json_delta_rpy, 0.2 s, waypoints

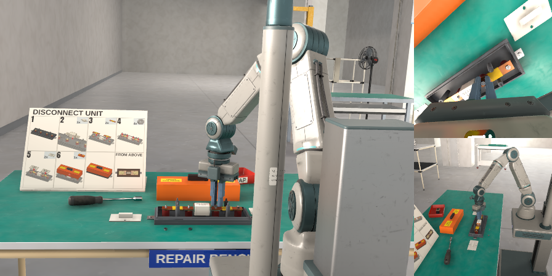R 443 166 901, -1 0 -100, -51 -86 0, 9. Base. Camera -860 358 1339, 98 -12 -18, -11 -99 4

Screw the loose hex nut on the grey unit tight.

{"arm": {"position": {"x": -0.6, "y": -0.1, "z": 0.0}, "rotation": {"roll": 0.1, "pitch": 0.0, "yaw": -1.3}, "grip": 0.00}}
